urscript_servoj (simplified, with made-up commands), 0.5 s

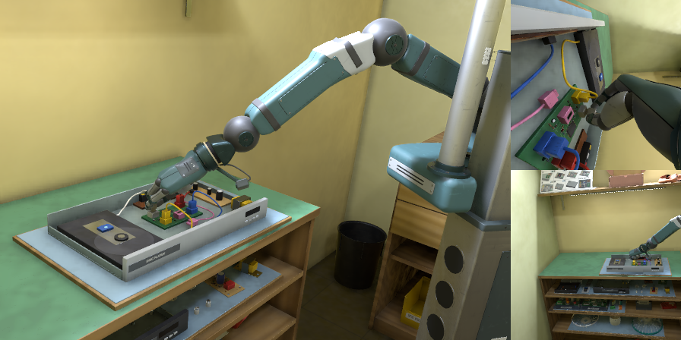R joints -89 60 72 -6 -49, 87 771 50, 46 42 -78, -59 80 8, 2, tips 13 35 124, 16 60 125, 7 45 63. Torso joints 618. Base. Camera -882 891 490, 89 -31 -33, -29 -95 10
servoj([-1.5562, 1.0398, 1.2588, -0.1111, -0.8560])
rq_move(249)
set_thumb([0.013, 0.035, 0.124])
set_index([0.016, 0.060, 0.125])
set_middle([0.007, 0.045, 0.063])
set_torso([0.618])
set_base([0.000, 0.000, 0.0000])

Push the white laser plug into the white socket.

servoj([-1.5559, 1.0543, 1.2435, -0.0949, -0.7988])
rq_move(253)
set_thumb([0.019, 0.047, 0.121])
set_index([0.018, 0.047, 0.120])
set_middle([0.006, 0.045, 0.064])
set_base([0.000, 0.000, 0.0001])
